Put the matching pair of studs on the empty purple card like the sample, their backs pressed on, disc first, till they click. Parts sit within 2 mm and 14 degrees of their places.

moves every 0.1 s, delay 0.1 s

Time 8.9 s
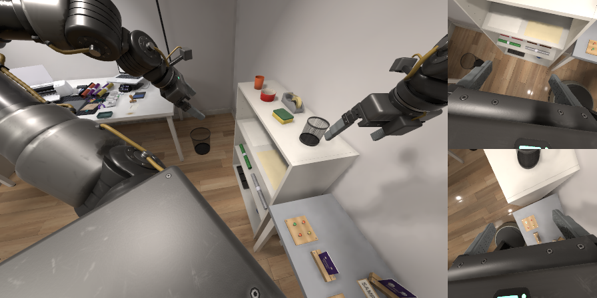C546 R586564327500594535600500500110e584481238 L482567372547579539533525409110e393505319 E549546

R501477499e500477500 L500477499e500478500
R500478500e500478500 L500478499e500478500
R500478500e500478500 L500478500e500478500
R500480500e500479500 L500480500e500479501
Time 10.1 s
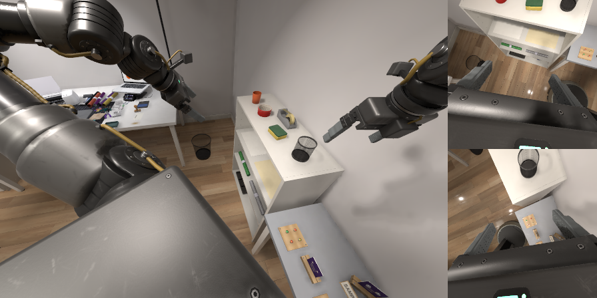C546 R586567327500594535600500500110e584481239 L482569372547579539533525409110e392505321 E549546

hold
hold
hold
E494501
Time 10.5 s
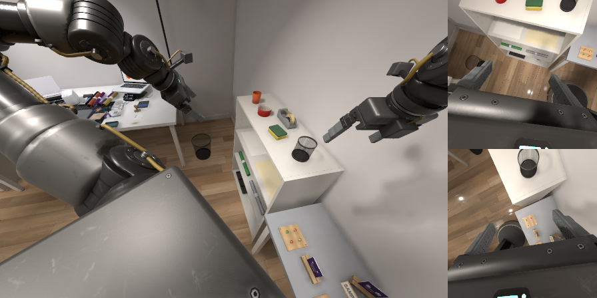C546 R586566327500594535600500500110e584481239 L482569372547579539533525409110e393504320 E549546

E474505
E445510
E412516
E382522
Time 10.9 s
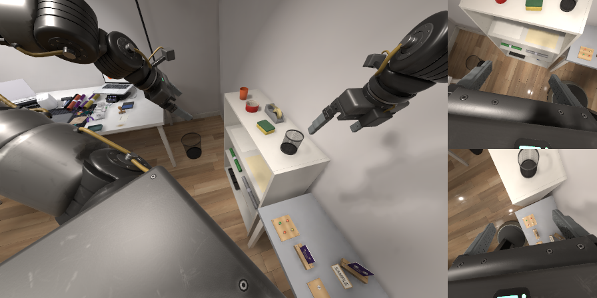C547 R569566340494594534598500517110e582480253 L458568366540579547548525416110e379504300 E539547

E358526
E344529
E340529
E347528
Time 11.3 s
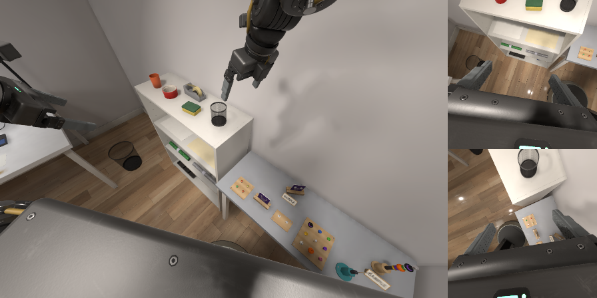C554 R496564359475594524570500571110e557478295 L391566316505579561588525460110e364502216 E503554

E363525
E389520
E422514
hold
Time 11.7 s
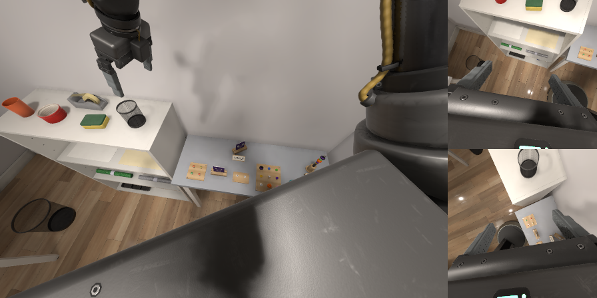C559 R436563339466594509526500596110e521477314 L365565251475579556596525508110e391501151 E474559

hold
hold
hold
hold
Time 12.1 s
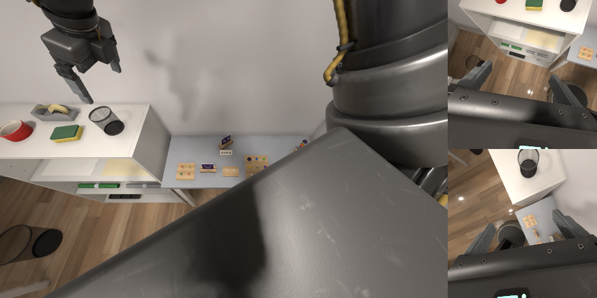C560 R429562335466594507520500598110e515477316 L365565241471579554596525515110e398501143 E470560

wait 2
R500504492494503501460e504506513 L498510505501498494460
R500509484488506502460e507512526 L496521510502496487460
R500512480484508503460 L495529514503494483460
R500512480484508503460 L496531516503493482460
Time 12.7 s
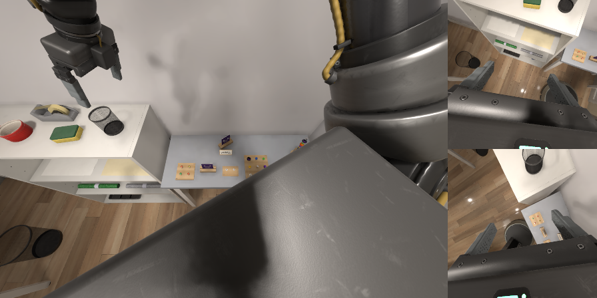C560 R429565329464593497526514595092e517481324 L363572245480581555597511520089e390505147 E470560

R503513478484507502460 L498532515502493482460
R506514474484507503460 L501532514502493482460
R512517471484507504460 L503533514502492482460
R517521470485507504469 L506533515501492482460
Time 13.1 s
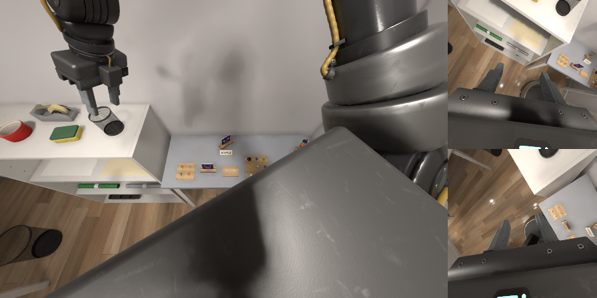C560 R432571319458589480535536587035e522487334 L363586251496583556594485530070e379515152 E470560

R522527471487506505500 L508534516501492482460
R524531473490505507500e516519525 L510535518501491483500
R526534477493503508500 L514534518500491483464
R525535481495502509500 L517533518500491483500
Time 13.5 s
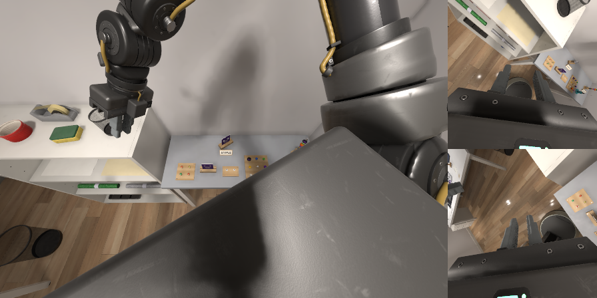C560 R441584308449581471537551578018e529495345 L367600258510582557583462541030e369527158 E470560

R523538485498501510500 L520532517500490483500
R521541489499501511500e506541527 L522532518499490483500
R518544492501500512500e504550527 L524532519498490484500
R514545493502500512500e507567531 L525531519498489484500
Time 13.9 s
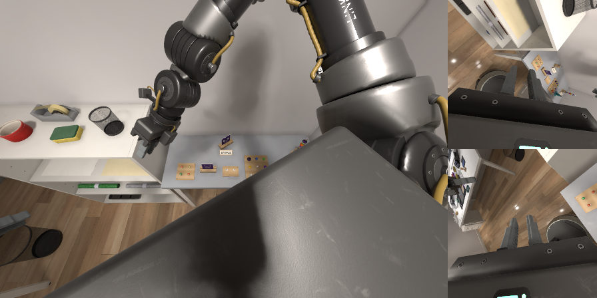C560 R449600303437572470529558576018e531511356 L376613265521579558565444552022e362543164 E470560

R511546492503499512500e511582530 L527531519498489484500
R510545490504499512500 L528530518497489484500
R510545487505499512500 L530530518496489485500
R510543483506499512500 L530529519496489485500
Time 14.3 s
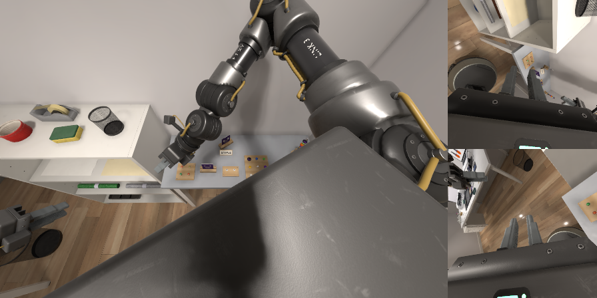C560 R454619298426562473519557580018e537546365 L387626273529575559542435563022e359561171 E470560

R511541480506500512500 L530529521496489485500
R513539480507502512500e538605484 L529529522495489485500
R516534487509505512500e550603472 L530529523495489485500
R519529496510508511500e559596460 L531529524494489485500
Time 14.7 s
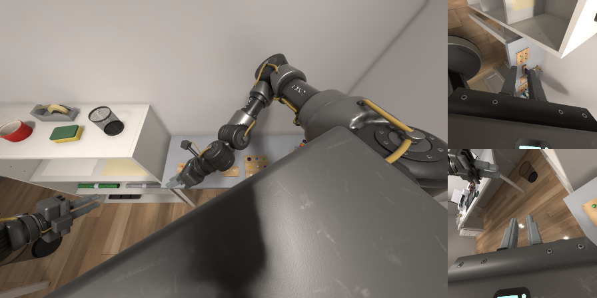C560 R458635291416551481512552585018e551587360 L399638282536572559517433572022e361580181 E470560

R524525509511511508500e562578456 L531528524494489485500
R526523519512513505500e558558456 L530526525494489485500
R529524527512513502500e552539460 L530527525493489485500
R531525530512513500500e546526466 L531526525492489486500
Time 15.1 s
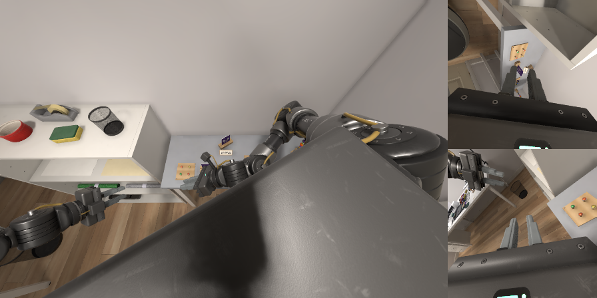C560 R469645298412547503523539589018e574611344 L412650292542569559490439579022e365598192 E470560

R533526531512512498500e540516472 L531526525492489486500
R534527529512510496500e534510477 L532525524492489486500
R534528527510508495500e529504484 L532524523492489487500
R534530525509507494500e526500488 L534523524492489487500
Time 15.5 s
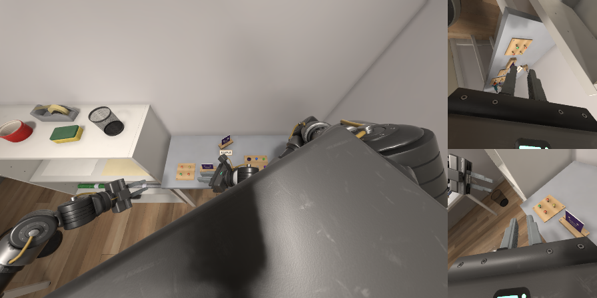C560 R483656310416549523538523590018e589616335 L425660302547567558467453582022e374611203 E470560

R534531523508506493500e522496492 L533522525492489487500
R535533521507504492500 L533522525491488487500
R536533520505503492500 L532522524491488487500
R536532519503503491500 L533521524492488487500
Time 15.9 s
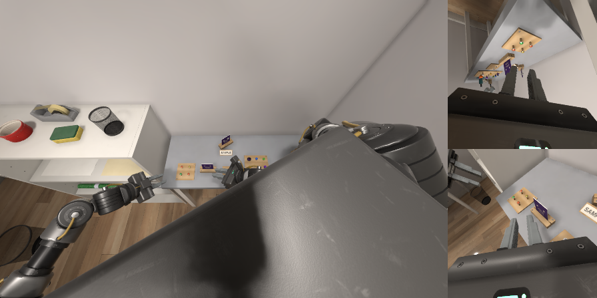C560 R499671319424556533546509589018e598613332 L440671314550564558444473579022e385622213 E470560

R535530519502503491500 L533521524492488487500
R532527517501502491500 L532520524491489488500
R527521515501501493500e508489505 L528518521492490490500
R522516512500501494500 L524515518494491491500
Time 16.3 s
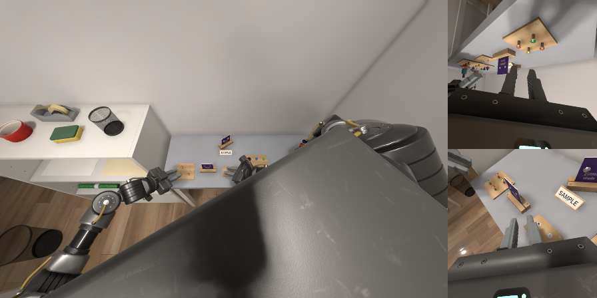C560 R510681325431563536548503587018e603608333 L452678322552563558431491572022e397630223 E470560

R516512509500502495500 L519512512495493493500
R513508506500502496500 L514508508496495495500
R507505503 L508504504
R503501501500500499500
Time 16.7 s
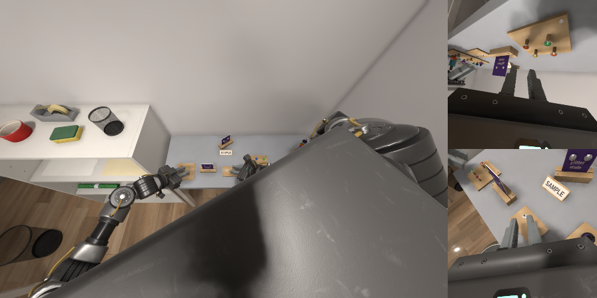C560 R516685329435566538550500586018e605606334 L458682327552562558425500567022e404633226 E470560

hold
L499500500
hold
R497503501 L500503500
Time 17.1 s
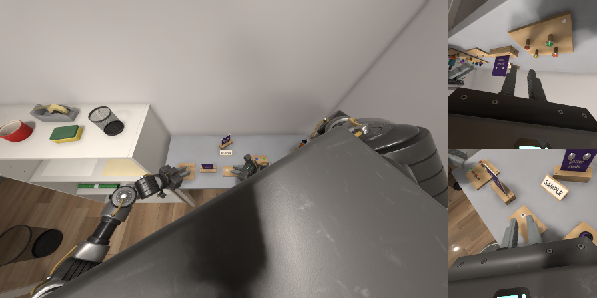C560 R516684328435566537550500587018e605606334 L458682327552562558426500567022e404633226 E470560

R492508504 L500509499
R488513506 L500514499
R486516507 L499515499
R487515507 L499513500
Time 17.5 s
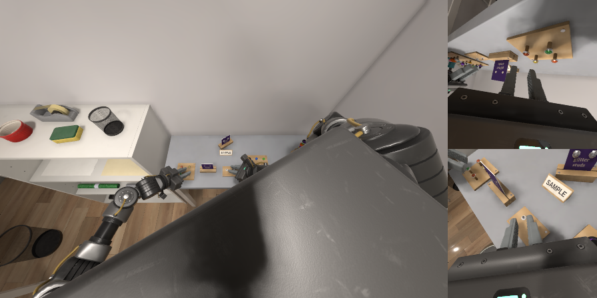C560 R511690331435566537550500587018e601609334 L458687326552562558426500567022e405634226 E470560

R489512506 L500512500
R492509505 L500509500
R494507503 L500507500
R495506503 L500506500
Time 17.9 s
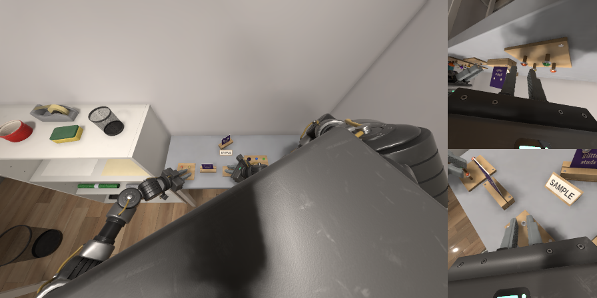C560 R508694333435566537550500587018e597611335 L458690326552562558426500567022e406634226 E470560

R496504502 L500505500
R497503502 L499503500
hold
L500500500
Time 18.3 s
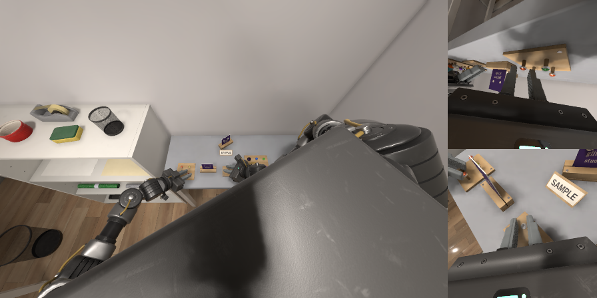C560 R507695333435566537550500587018e596612335 L458692326552562558426500567022e407634227 E470560

hold
hold
R501499499
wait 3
R500500500500500500482 L500500500500500500478
hold
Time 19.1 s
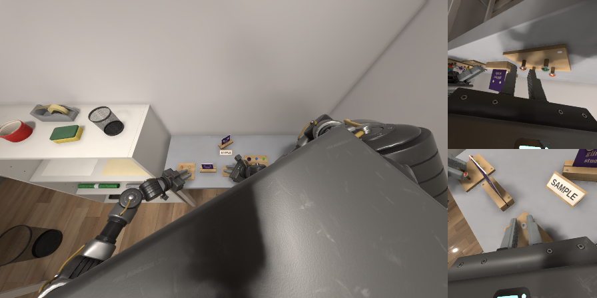C560 R507695333435566537550500587018e596612335 L458692326552562558426500567022e407634227 E470560

hold
hold
hold
hold
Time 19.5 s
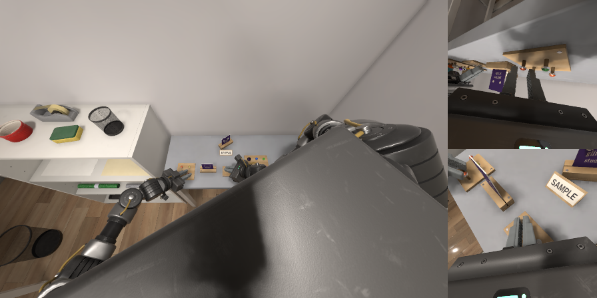C560 R507695333435566537550500587005e596612335 L458692326553562558426500567013e407634227 E470560

hold
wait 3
R500498500 L500495500
R500496500 L500490500
R500495500 L500485500502502502500
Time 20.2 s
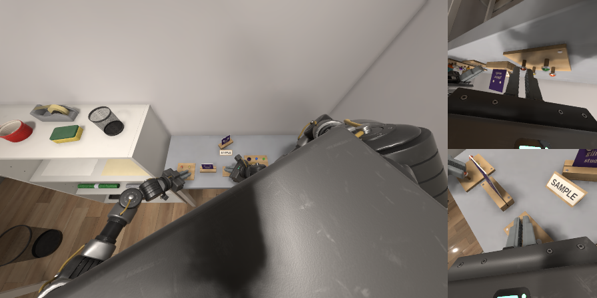C560 R507694333435566537550500587005e596611335 L458691326552562558426500567012e406634226 E470560

R500495500 L500483499504505505500
R500494500 L502485498507508508500
R500494500 L505488498509511510500
R500494499 L507491497510512511500
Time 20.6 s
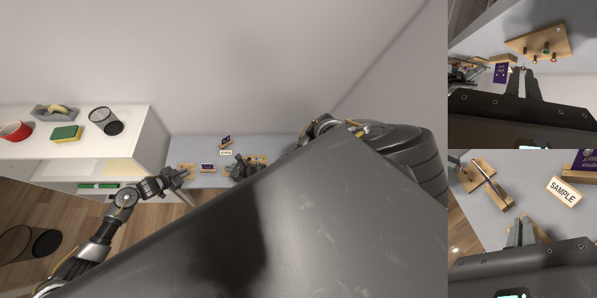C560 R507692333435566537550500587005e597610336 L458685326552562559432489572012e403633226 E470560

R500494499 L508492496511512512500
R499494499 L510496495511512513500
R499494499e499497504 L511497495511513513500
R500494499 L510498496511513512500
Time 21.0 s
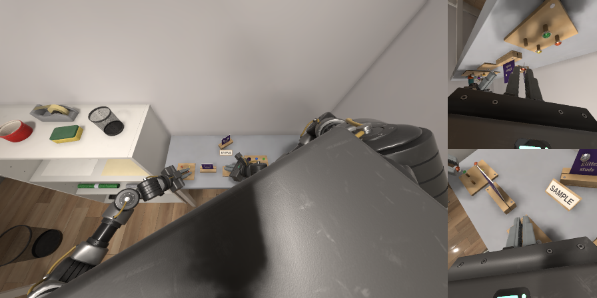C560 R507689333435566537550500587005e597609336 L463682324551563559452464580012e402632226 E470560

R500494499 L509499496511512512500
R499495499 L509500495511512512500
R499495499 L510500495511512512500
R499494498 L509500495511512512500
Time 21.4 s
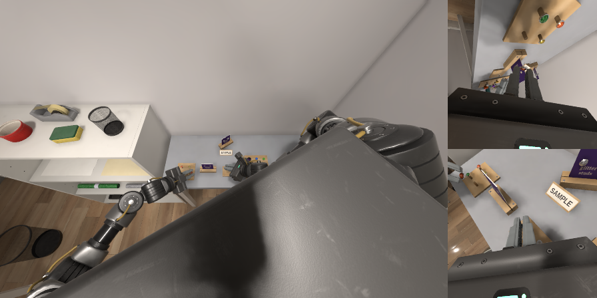C560 R507687332435566537550500587005e598609337 L466681322551562560474445579012e401632225 E470560

R498494497 L509500496511512512500
R498495497 L508501496510512512500
R498496497 L508500496510512512500
R498496496 L508500496511512512500
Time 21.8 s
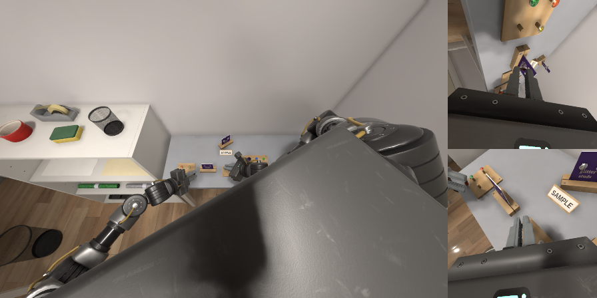C560 R506685332435566537550500587005e598609337 L469682321550562560495432574012e400631225 E470560

R498495496 L509501496511512512500
R498496496 L509501496511512512500
R498496496 L509501497511512512500
R497497495 L509501498511513512500
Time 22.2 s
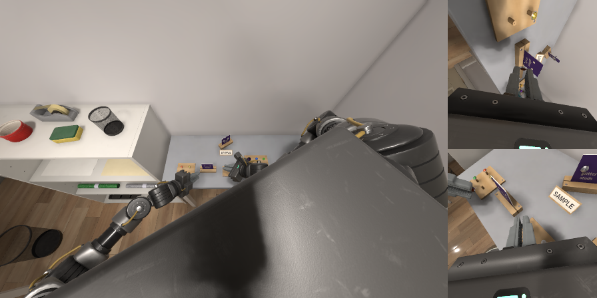C560 R505683330435566537550500587005e598609336 L473682319550561561519423561012e400631226 E470560

R498497495 L509502499511513512500
R498498496 L508502499511512512500
R498498497 L508503500510512512500
R498499497 L508504501510512512500
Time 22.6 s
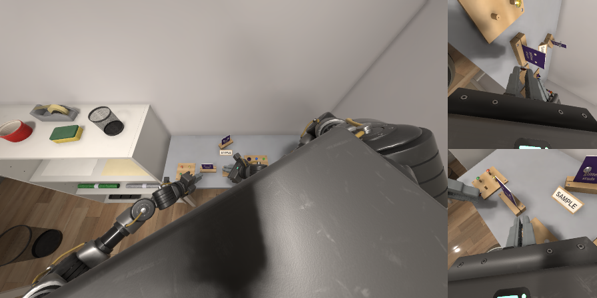C560 R504682328435566537550500587005e597610336 L477683319551560562545421541012e400631228 E470560

R498499497 L507505503511512512500
R498499497 L507506504511512512500
R498499497 L506505506511512512500
R499499497 L504505509511512512500
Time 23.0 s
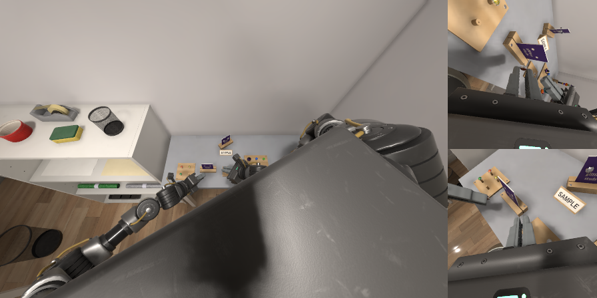C560 R504682327435566537550500587005e597611335 L480685320551560562562424522012e402630232 E470560

R499499498 L503504510510512512500
R499499498 L501503512508509510500
L500501512505506506500
L500501507502503503500
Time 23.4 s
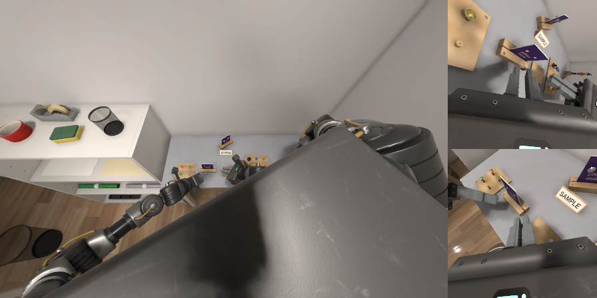C560 R503682326435566537550500587005e597612335 L481687325551559562574433502012e402629237 E470560

L500500502501501501500
hold
hold
hold
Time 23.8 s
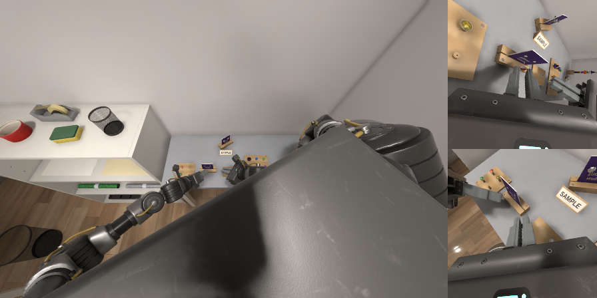C560 R503681326435566537550500587005e597612335 L481687326551559562575434500012e402629238 E470560

R497498505493501499500 L500499501
R496496511486502498500
R496495514482503496500 L499499502
R497496514481503496500
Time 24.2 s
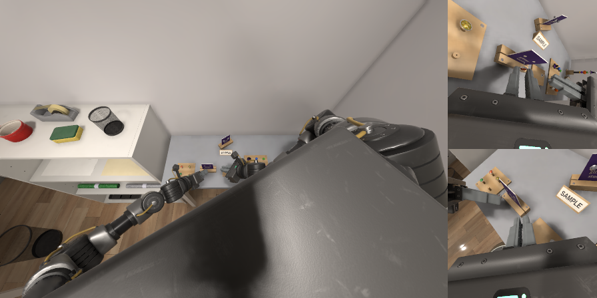C560 R502681329437571531552509585005e596603342 L481686326551559562575434500012e402629238 E470560

R497495512480504496500e488462531
R497496511480504495500 L500500500
R497497511481503495500 L500499501
R496498510481503495500
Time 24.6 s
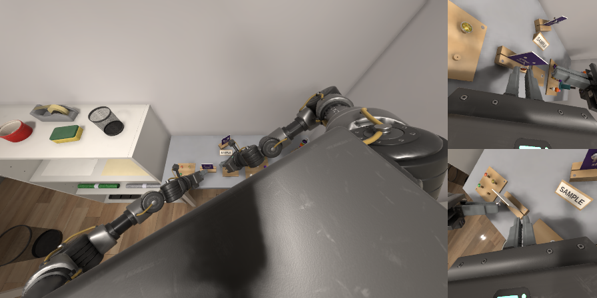C560 R501679334442581513557528577005e591590353 L480686326551559562575434500012e402629238 E470560

R495497510481503496500
R494497509481504496500 L500500501
R494498508481504496500
R493498507481503496500
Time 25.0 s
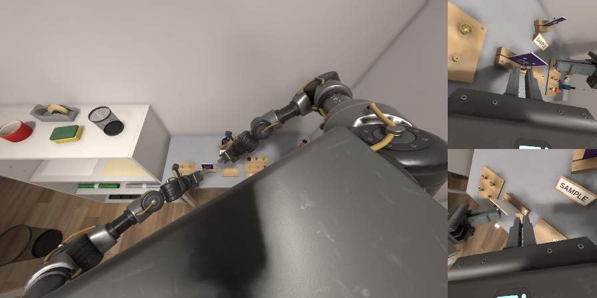C560 R498678338448585491564546562005e586584358 L480686327551559562575434500012e402629239 E470560

R492498506481503496500
R492499505482503496500 L500500501
R491500504482503496500
R490500503482504496500
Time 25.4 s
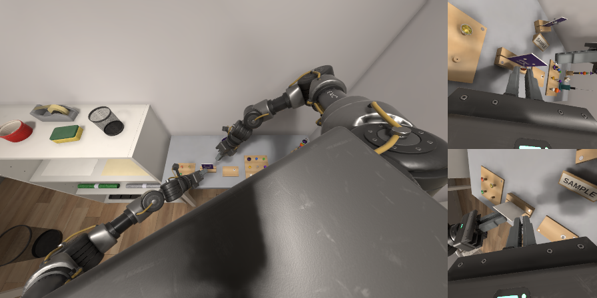C560 R496678340451583474568555548005e579582360 L480686327551559562575434500012e402628239 E470560

R489500502482504496500 L500499500
R490501501482503496500
R489501500482503497500
R489501499482504497500
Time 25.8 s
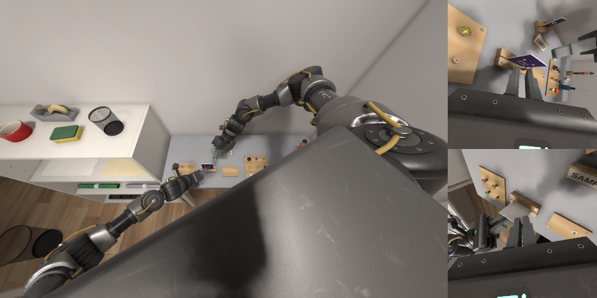C560 R491678341454576455573562529005e571585361 L480686327551559562575434500012e402628239 E470560

R488501499481504496500 L500500501
R488502499482503496500
R487501499483503497500
R489501498486503497500
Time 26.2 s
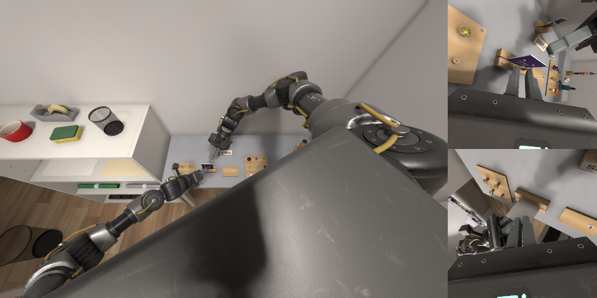C560 R487678340455565439578563509005e560589360 L480686328551559562575434500012e402628239 E470560

R493500498491502498500
R498500499
hold
hold
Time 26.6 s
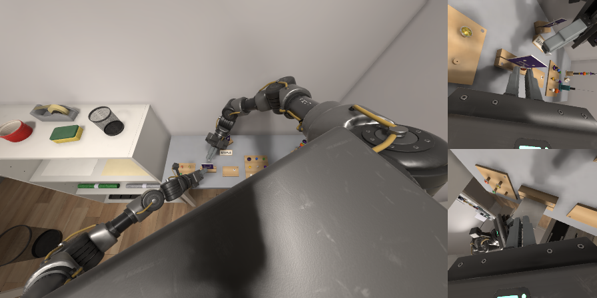C560 R484678340454559433579561500005e556591359 L480686328551559562575434500012e403628239 E470560

hold
hold
L500500501
L500500502
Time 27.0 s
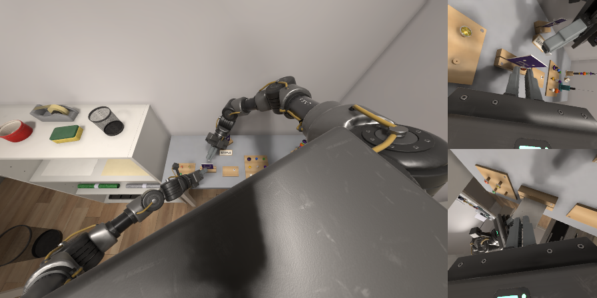C560 R484678340454559433579561500005e556591359 L480686328551559562575434500012e403628239 E470560

L500500502
L500500502
hold
L500500502
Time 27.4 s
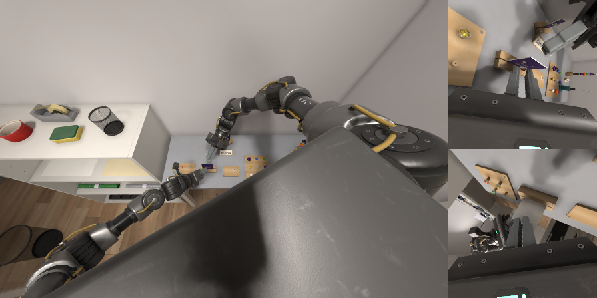C560 R484678340454559433579561500005e556591359 L480686329551559562575434500012e403628240 E470560

hold
L500500502
hold
hold
